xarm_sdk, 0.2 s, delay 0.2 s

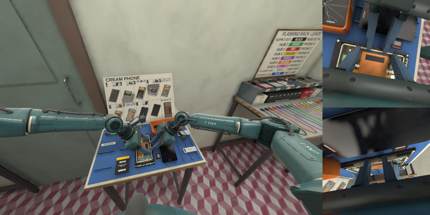R 446 -33 20, -2 67 -74, -100 -3 0, 25. L 446 -7 29, 2 -57 -82, -100 -3 0, 69. Base. Camera 114 -17 483, 80 -14 -58, -18 -98 0
right.set_servo_cartesian([446.3, -33.3, 20.1, 180.0, 42.0, -88.5])
right.set_gripper_position(196)
left.set_servo_cartesian([445.8, -6.9, 29.0, -179.9, -34.6, -88.4])
left.set_gripper_position(529)
base.move(0.0, 0.0, 0.0)

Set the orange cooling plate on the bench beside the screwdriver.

right.set_servo_cartesian([446.0, -29.5, 10.1, 179.8, 41.7, -88.6])
left.set_servo_cartesian([446.4, -6.9, 23.9, -179.9, -34.6, -88.4])
left.set_gripper_position(429)
base.move(0.0, 0.2, 0.0)
